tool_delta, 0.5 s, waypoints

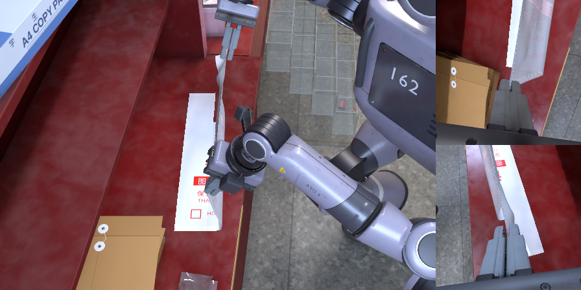R -34 805 947, -29 76 -58, -96 -25 14, 6. L -65 801 566, -47 86 19, 86 50 -12, 2. Camera 968, -5 77 64, 100 7 0

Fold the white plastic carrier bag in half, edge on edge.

R502471496500500500494 L502527491499500500498
